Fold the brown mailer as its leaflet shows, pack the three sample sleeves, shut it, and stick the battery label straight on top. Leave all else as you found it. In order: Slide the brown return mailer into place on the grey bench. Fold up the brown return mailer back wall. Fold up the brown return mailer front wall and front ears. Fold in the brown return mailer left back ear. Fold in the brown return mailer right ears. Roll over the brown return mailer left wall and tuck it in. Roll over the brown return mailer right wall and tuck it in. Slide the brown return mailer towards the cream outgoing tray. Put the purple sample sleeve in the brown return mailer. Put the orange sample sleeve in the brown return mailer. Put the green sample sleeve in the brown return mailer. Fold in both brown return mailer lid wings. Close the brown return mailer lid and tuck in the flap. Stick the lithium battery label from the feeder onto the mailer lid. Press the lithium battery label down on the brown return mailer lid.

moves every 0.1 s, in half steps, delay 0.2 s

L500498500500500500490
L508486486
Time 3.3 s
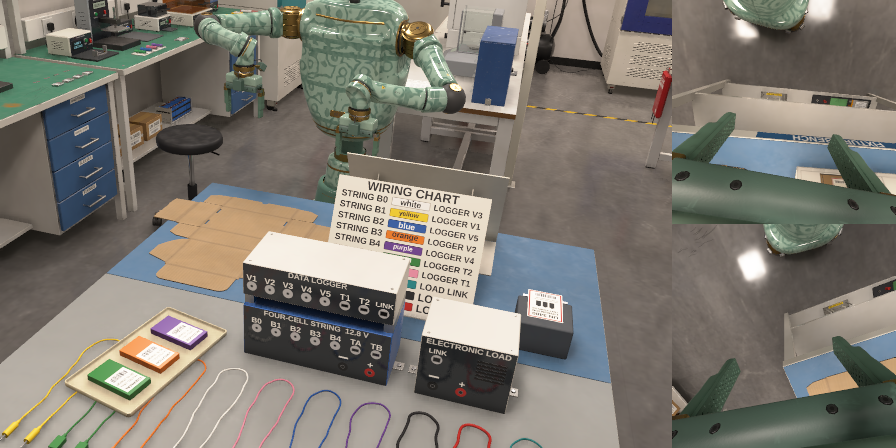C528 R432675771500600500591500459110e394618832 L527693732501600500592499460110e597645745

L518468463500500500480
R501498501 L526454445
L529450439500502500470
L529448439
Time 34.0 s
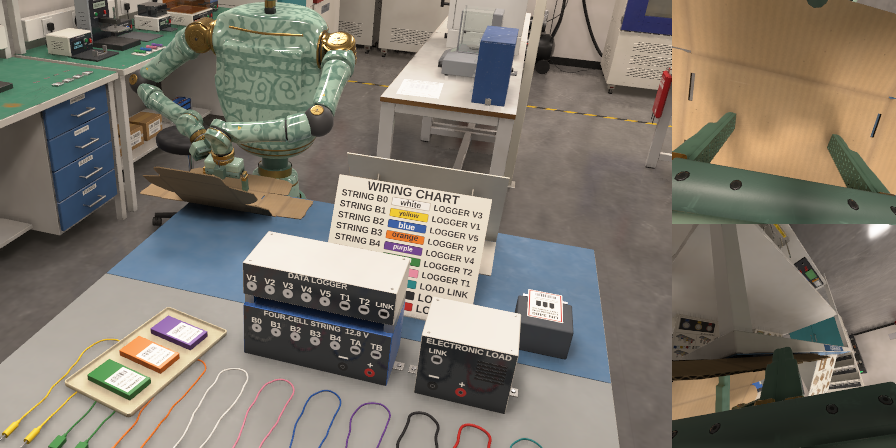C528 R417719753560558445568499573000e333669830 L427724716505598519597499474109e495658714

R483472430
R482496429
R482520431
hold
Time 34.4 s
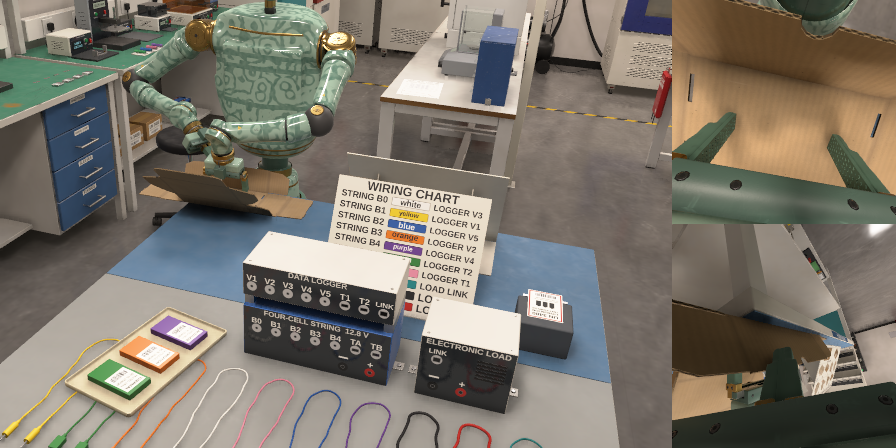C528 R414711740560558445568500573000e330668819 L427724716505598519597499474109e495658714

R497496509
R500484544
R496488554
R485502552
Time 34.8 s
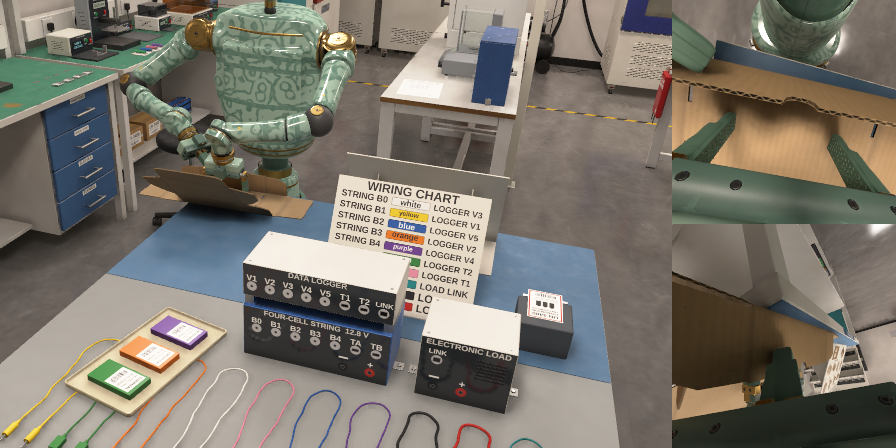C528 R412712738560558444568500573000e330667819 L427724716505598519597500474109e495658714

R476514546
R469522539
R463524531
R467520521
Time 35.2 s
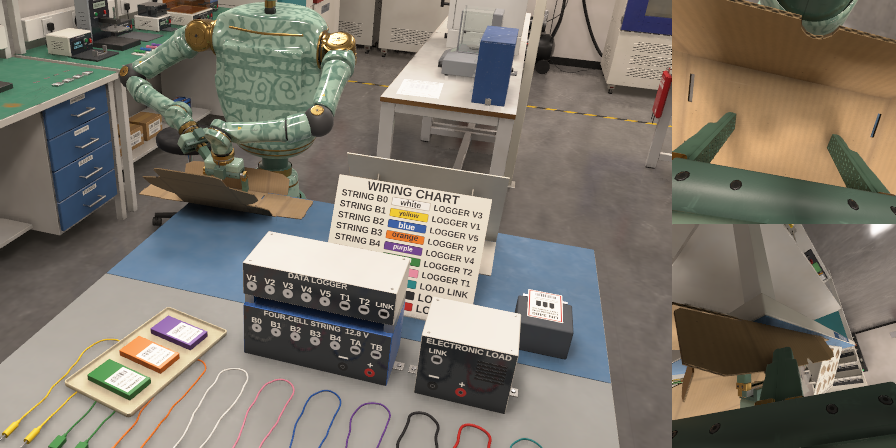C528 R409714747560558444568500573000e327661828 L427724716505598519597499474109e495658714

hold
hold
hold
R500500500
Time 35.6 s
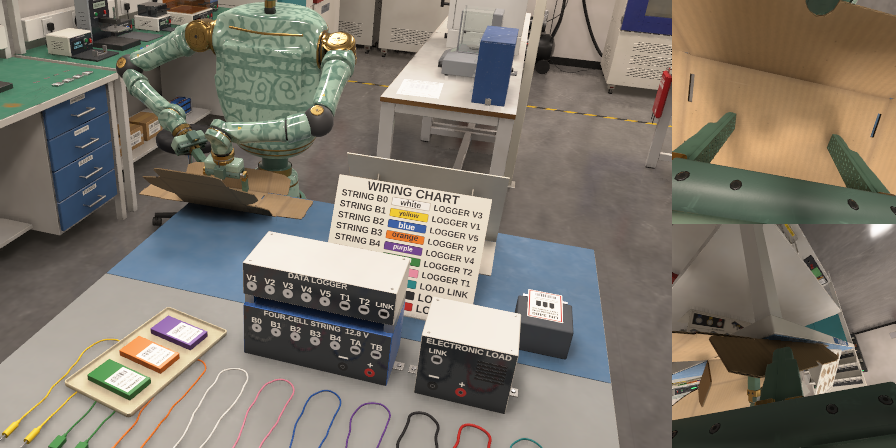C528 R403717751560558444568500573000e325656829 L427724716505598519597499474109e495658714

R499500501500498500500
R489504509501486501500e482472481
R477506516503476506500e470448464
R464506513503474508510e470438459
R463504504503472508500e480452465
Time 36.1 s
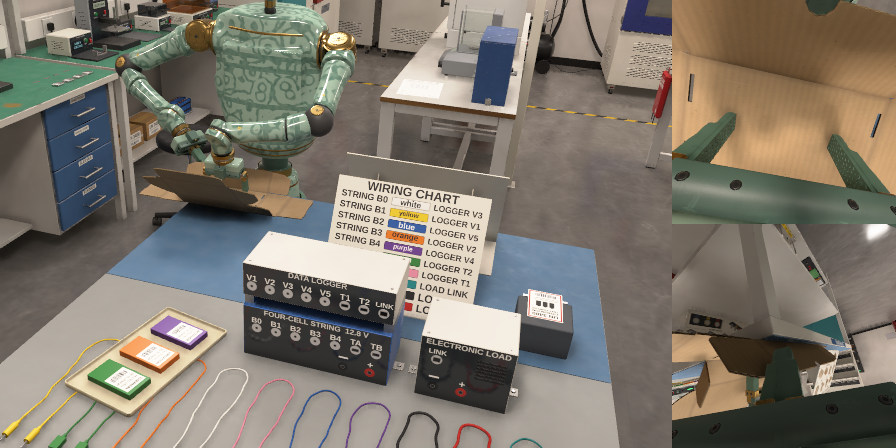C528 R402717752563558449563500577000e322651826 L427724716505598519597499474109e495658714

R469500498505470507515e491476478
R483492487505466507500
R492486473505464507517
R503484465505468507500
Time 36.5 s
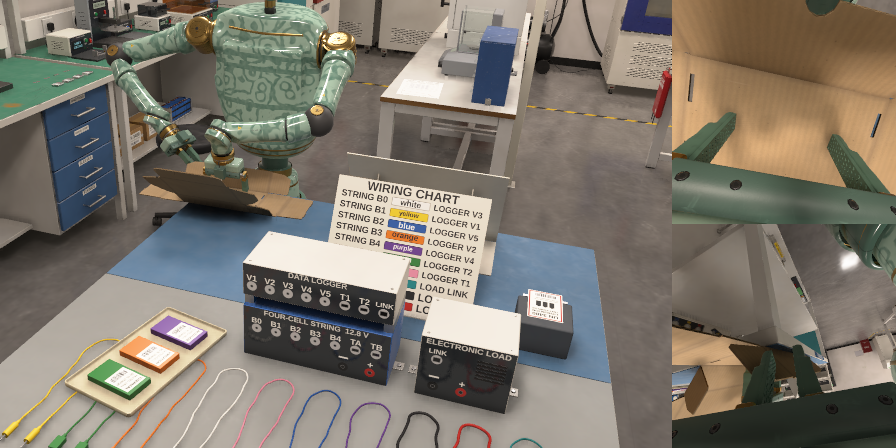C528 R395718753569563464546500589023e319645820 L427724716505598519597499474109e495658714

R517486461503472506516
R537494460502482504500
R550498461500492503507
R558504467
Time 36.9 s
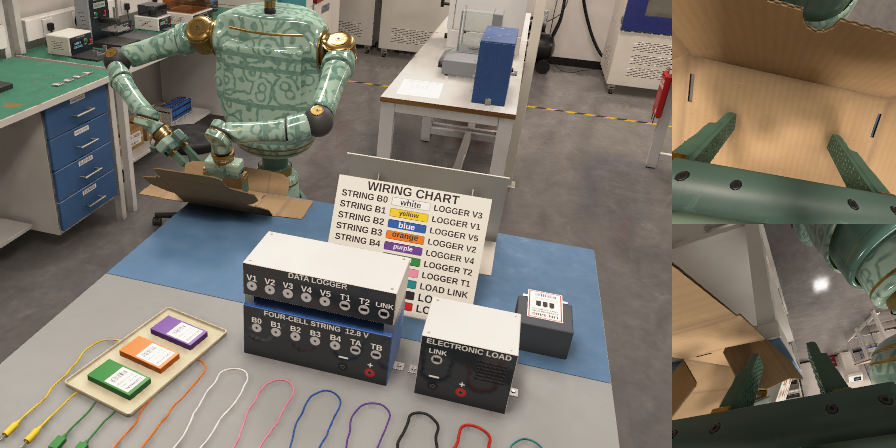C528 R396714745572566481525500597056e321649809 L427724716506598519597499474109e495658714

R557506474500500500490
R546506483
R529508486500502500481
R518510489
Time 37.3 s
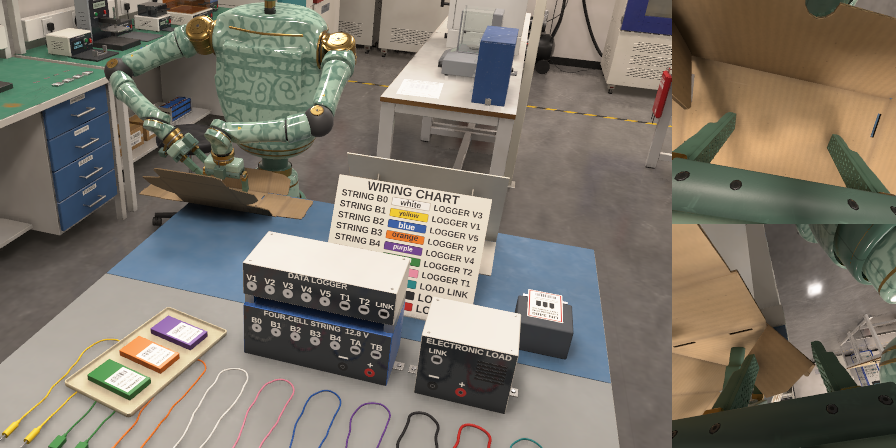C528 R408715739572567483523499597053e325655800 L428724716506598519597499474109e495658714

R508510491500502500482
R504508493499500501500
R503508491
hold
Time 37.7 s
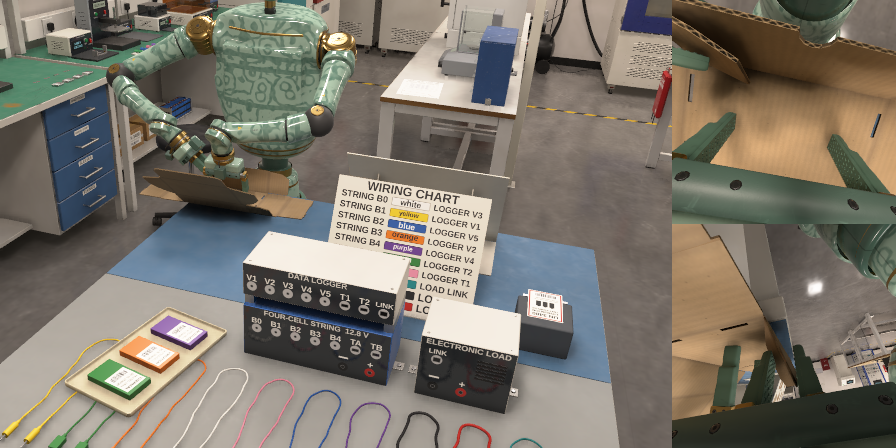C528 R411717737572567482524499597019e326657798 L428724716506598519597499474109e495658714

R500502497
R500500500500500500491
R500500500500500500491
R501500501501500499494
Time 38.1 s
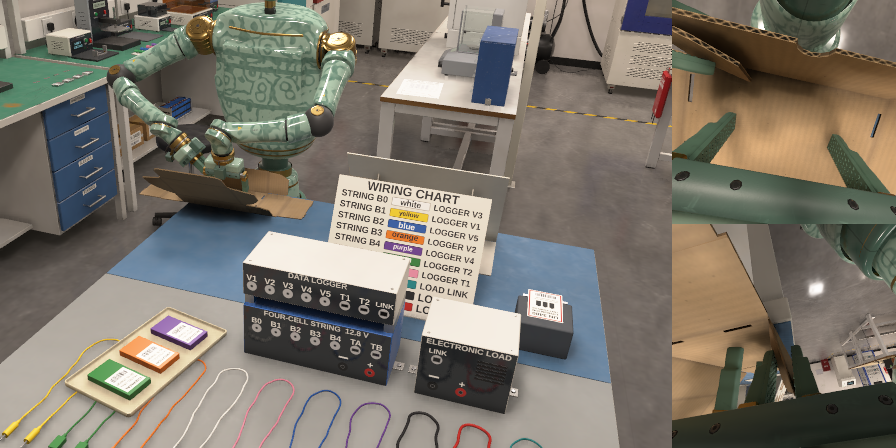C528 R411718736572567482524500597013e326657797 L428724716506598519597499474109e495658714

R501500501501498499494
L503510503503500500483
L503500503
R502500507 L503488503501500501478
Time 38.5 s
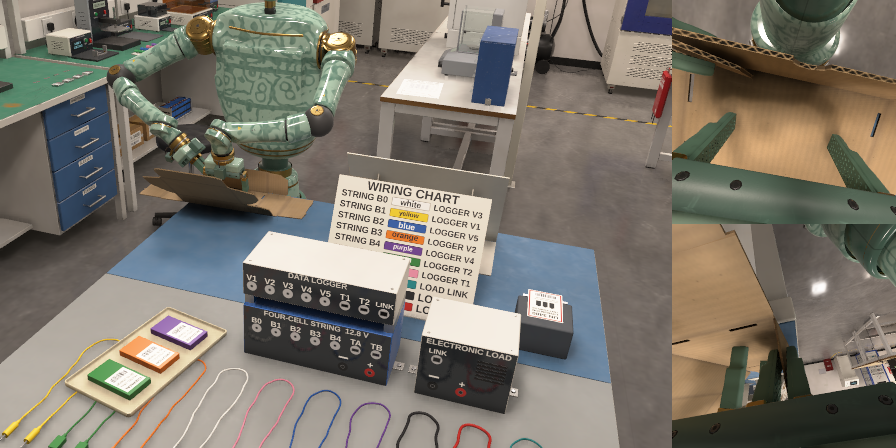C528 R411718735571567480526501597008e326657797 L428724716506598520597499474096e495658714

L504472504
R502500504503498500500 L509464503502500504482
R500500503 L520458499502500510500
R499500501 L533452500501500517483
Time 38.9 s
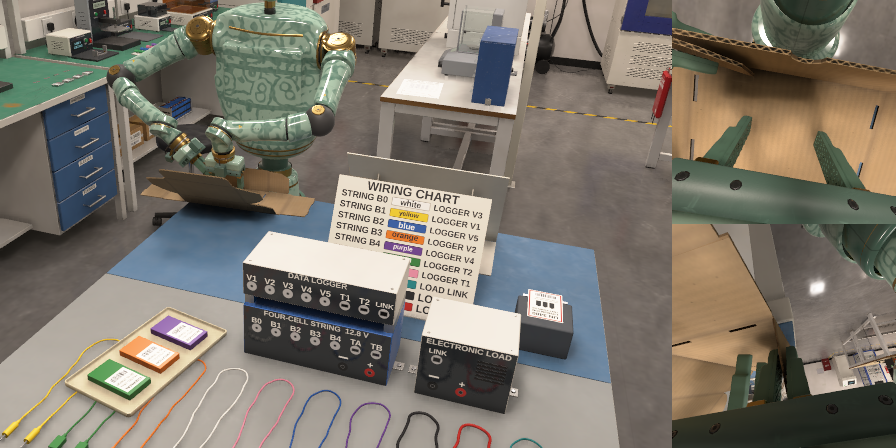C528 R411718736572567482524500597008e326657797 L428720717505598520597500474060e497656712

R499500501 L547446500501500523500
R497500503500502500500 L557444498502498527484
R496500502 L561446499504498531500
R496500502 L561450502504500531491
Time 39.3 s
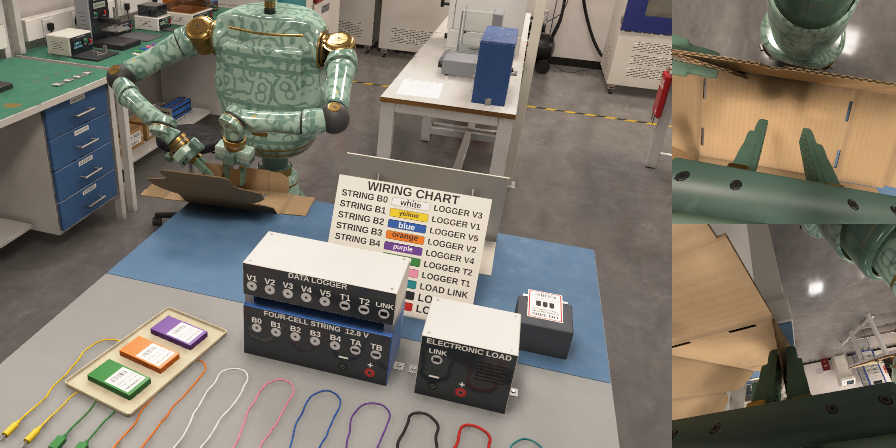C528 R411718736572567482524500597008e326657798 L436709716491598520596514475026e516653710

R496500502 L560464506505500532500
R496502502501502501500 L558476508506498535495
R496500502 L557490512507498537500
R497500503 L559498516508500538492
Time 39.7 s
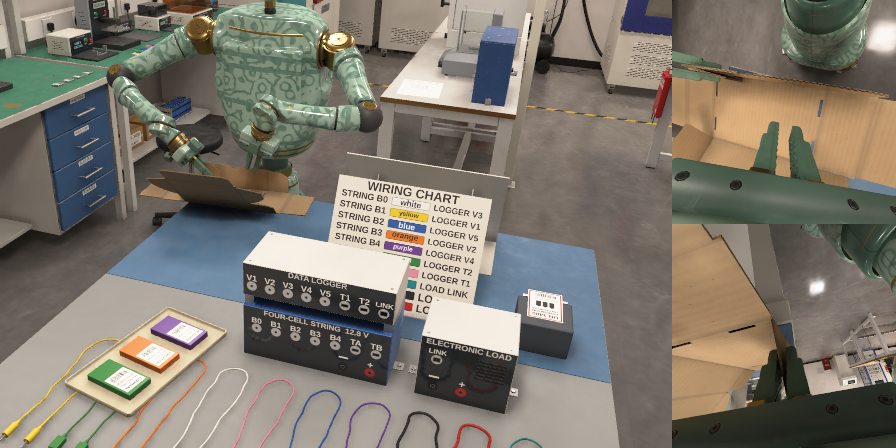C528 R410718737572567481525500597008e326657799 L449700717468592522590537476008e540654717

R497500503 L556502519508500538500
R494500503 L555502521507498537500
R494500503500502500500 L548510531505498530500
L540518542505500521500
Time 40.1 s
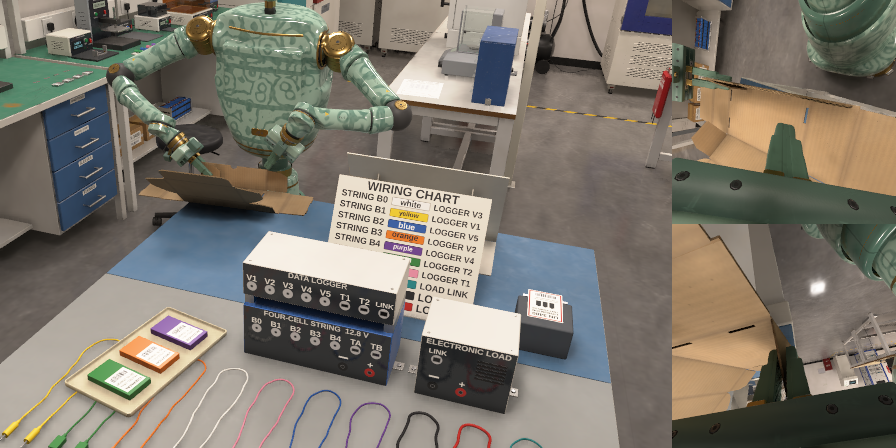C528 R409718737572567481526500597008e325656799 L461700720445579526577561479000e561654732

R496502502 L523532540503500511500
R494502503503502500500 L508544529502500504500
L492554509
L481556485
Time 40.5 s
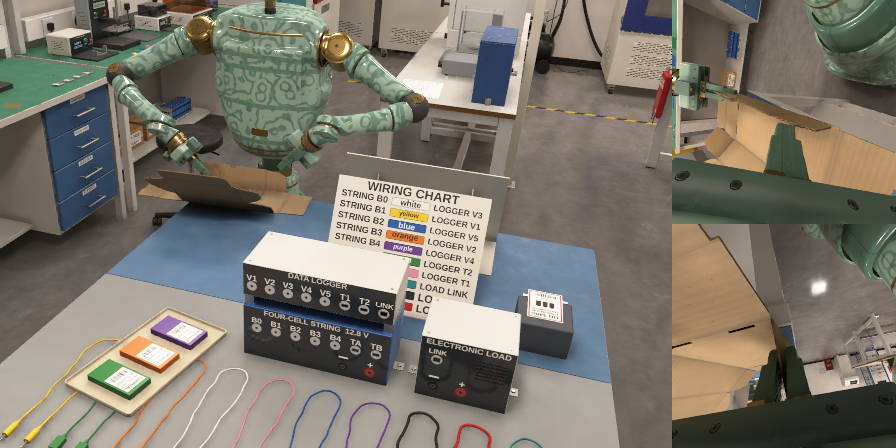C528 R408718737572567480526500596008e325656800 L468705728435570527568571481000e569653741

L479550461
L474550446
R498500493499500499495 L502500504500500500510
R500496489496500502494 L509500522497498497505
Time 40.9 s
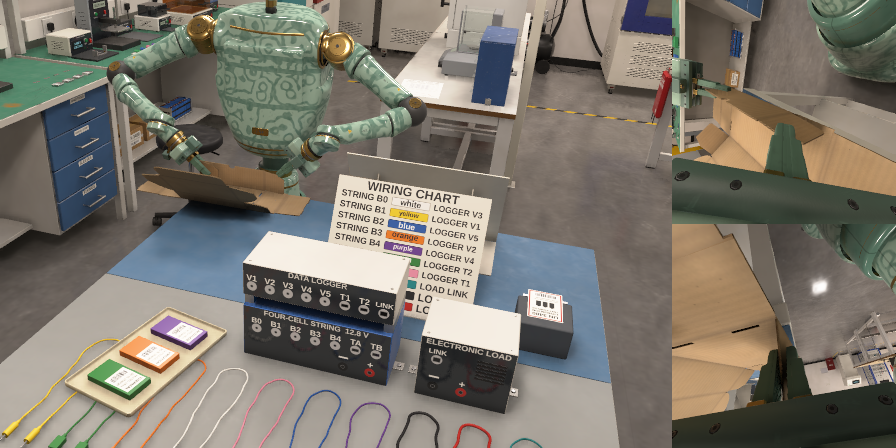C528 R408717739572567481527499596011e325656800 L465708724432568527566573481000e565657738

R501498496
hold
R503500500
hold
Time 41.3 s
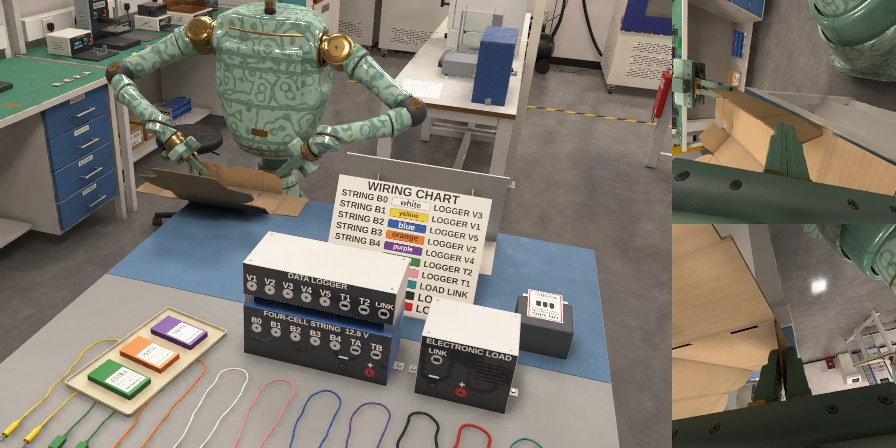C528 R407717737572567480528500596007e325655801 L466708725432568526566573480000e567656740

L502500507503498497500
L508492521503496494500
L511494535503496491500
L513504545501496496500
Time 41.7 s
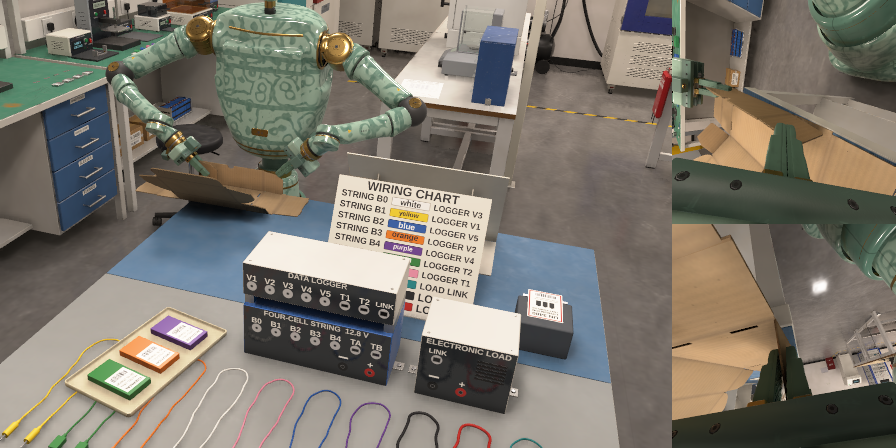C528 R407717737572567480527500596008e325655801 L466707726433569526567572481000e568654741

L507522542501498499500
L501538525
L496536510
L497520503
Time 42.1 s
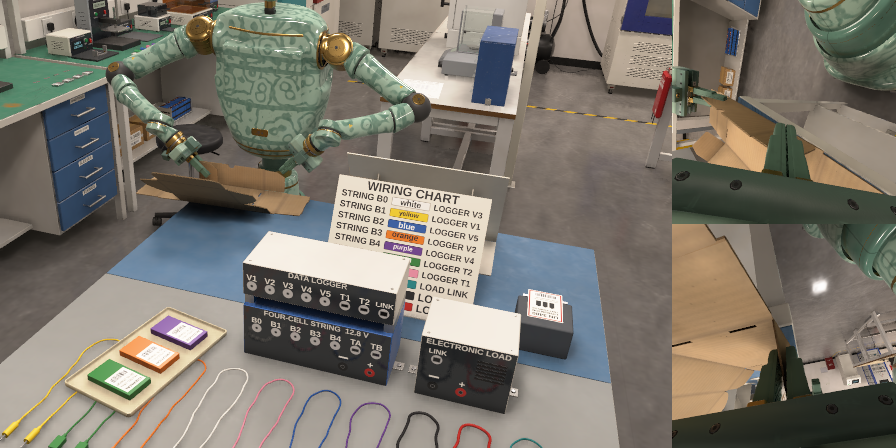C528 R408717737572567479527500596008e325656801 L468710734434571525569570484000e570654744

hold
hold
hold
L489504476500496500500
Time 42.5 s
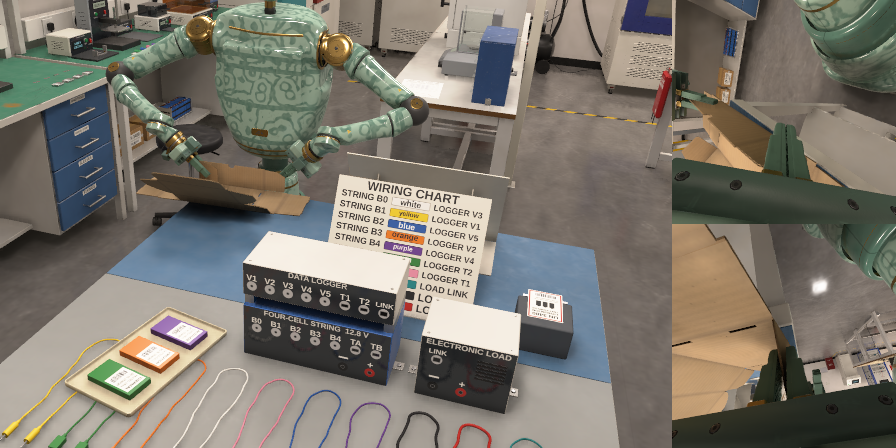C528 R408717737572567480527500596008e325656801 L468714735434571526569570484000e569656744

L478510453500494500500
L475510441
L477506440
L467506447
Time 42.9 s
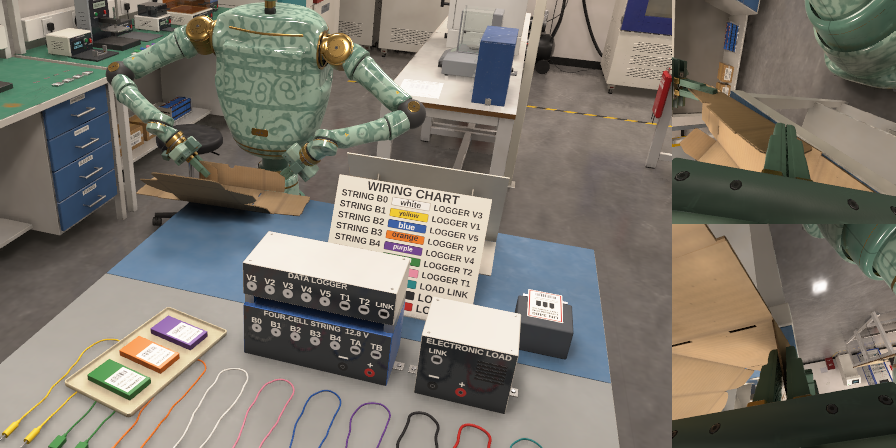C528 R407717737572567480527500596008e325656801 L464715727434571524570570486000e565659741

L453512459
L444514475
L439514490
L441512511
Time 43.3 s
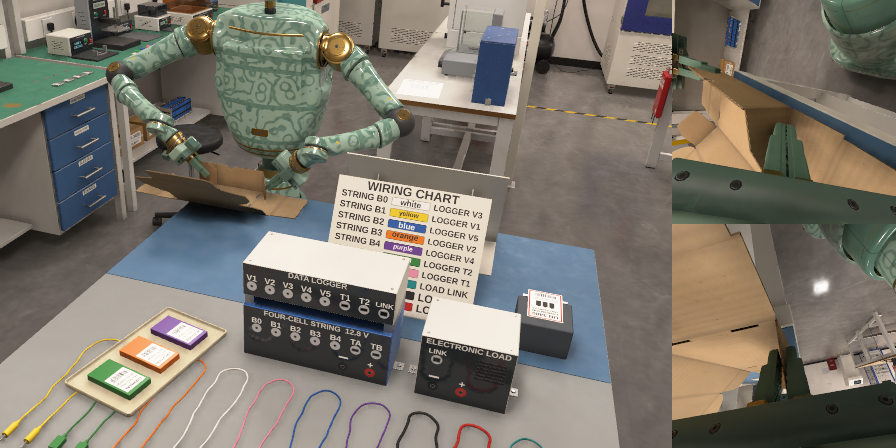C528 R407717737571567479528500596008e325655801 L455718718434571525570570486000e556665735

L445510530
L455508546
L468506549
L498500517
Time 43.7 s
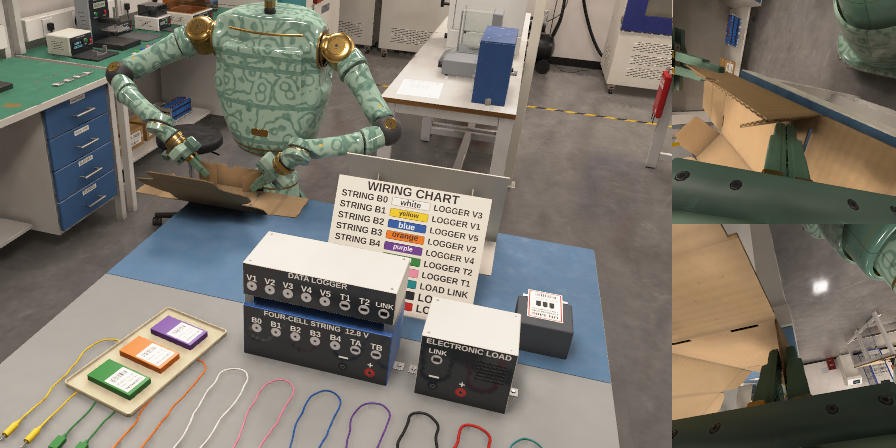C528 R407717737571567479528500596008e325655801 L444720723434571524570570486000e548670733

L529494475
L543488447
L544486440
L543484436497498500500
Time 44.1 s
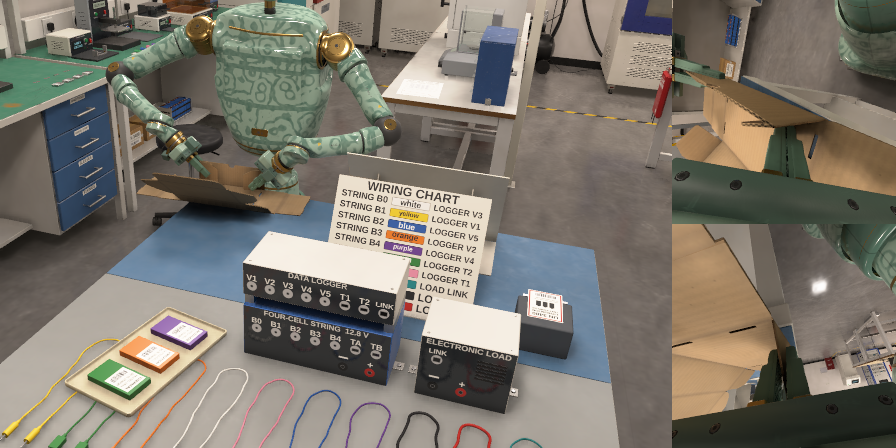C528 R408717737572567480527500596008e325656801 L449719719434571524570570486000e550669733

L543480430494496500500
L548484430493492502500
L557488433487486502500
L563496438480480504500
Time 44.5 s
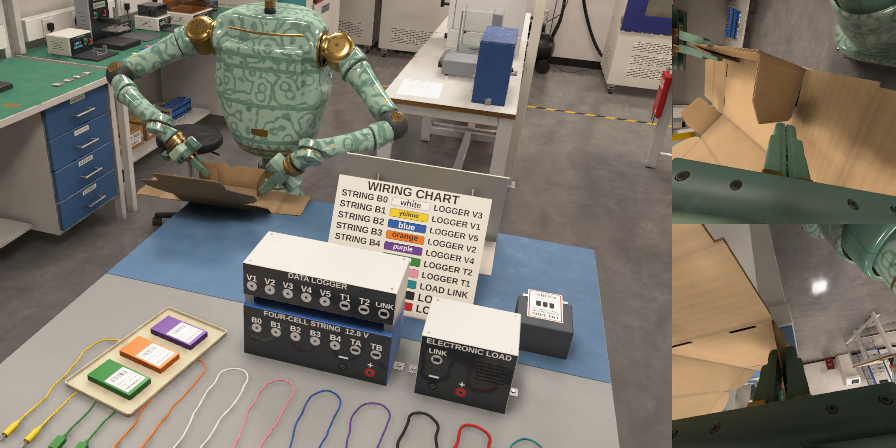C528 R408717737572567480527500596008e325656800 L457715706433571519570570486000e555663732

L563500447479480505500
L541500467486486503500
hold
hold
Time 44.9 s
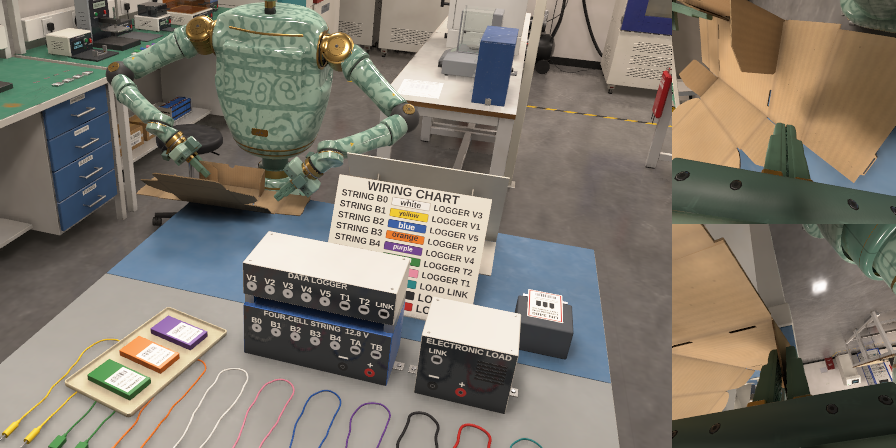C528 R408717737572567480527500596008e325656801 L469715695429571502570570486000e563659737

hold
L504508460496496502500
L506514423492492503500
L494518412493492502500
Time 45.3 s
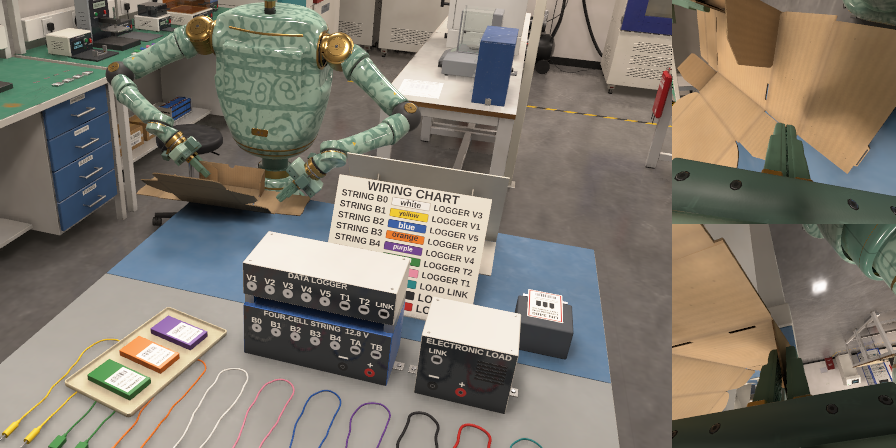C528 R408717737572567480527500596008e325656801 L469716692429571500570570485000e562660737

L475520425
L450520451497498500500
L436516481
L454500520
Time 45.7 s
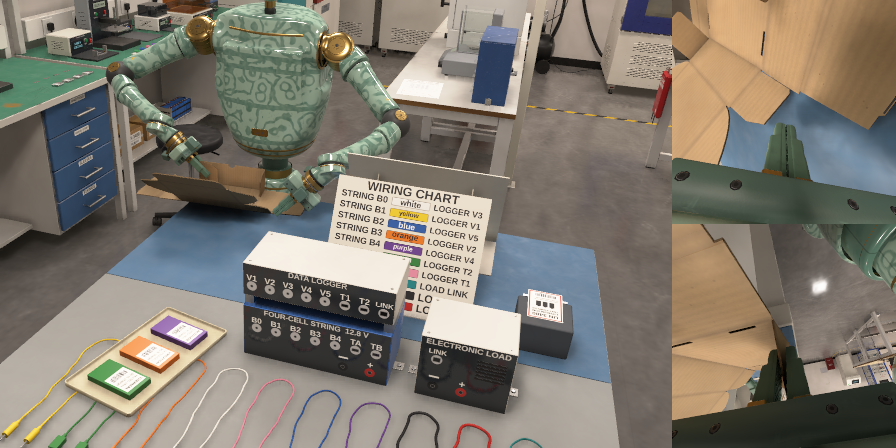C528 R408717737572567480527500596008e325656801 L464720677428570495569571486000e551665731

L481482547
L492476564
L488476568
L476480567
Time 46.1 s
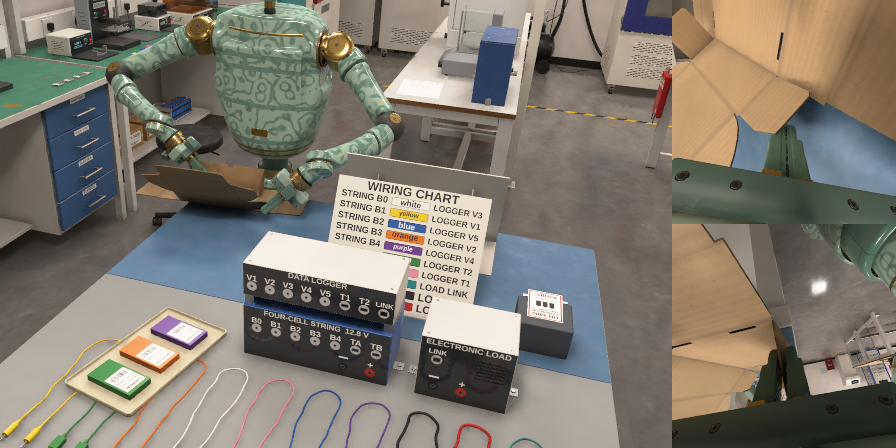C528 R407717738571567480527500596008e325655801 L459717683429570494570570486000e552665732

L464484562
L452490551
L443494537
L438502519
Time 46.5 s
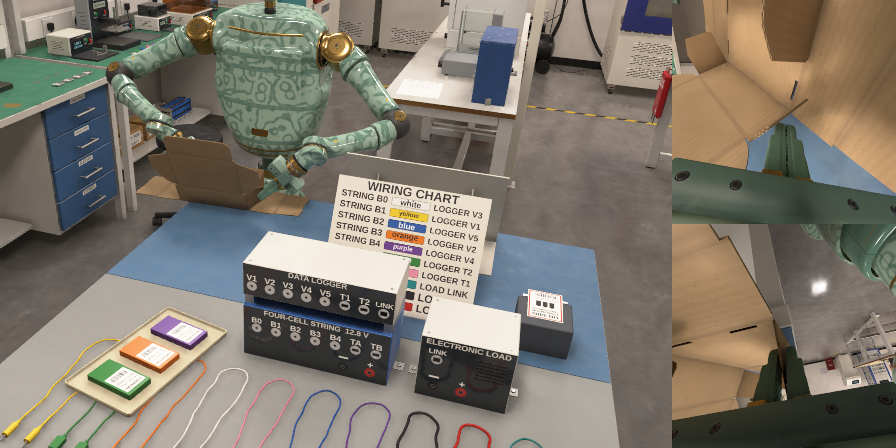C528 R407717737571567480527500596008e325655801 L452713695429570494570570486000e554665733

L435512505
L439522492
L451526485
L490508493
